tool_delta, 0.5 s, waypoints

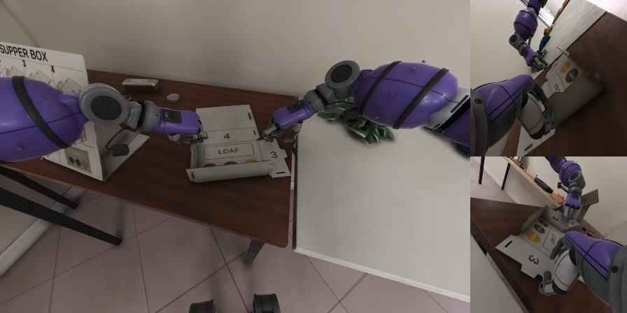R 132 351 353, -14 99 -2, -98 -14 -12, 17, tips 17 25 106, 17 70 107, 6 43 74, -10 40 66. L -115 327 331, 11 93 35, -97 17 -16, 0, tips 17 -34 107, 20 -48 105, 6 -45 63, -10 -44 55. Base. Head -5 50. Camera 1177, 0 77 64, 100 0 0

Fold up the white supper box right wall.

R499497524500500500499t500500500m500500500r500499500 L502501503500500500500t504493497i502510492m500500500r500500500 B500500500
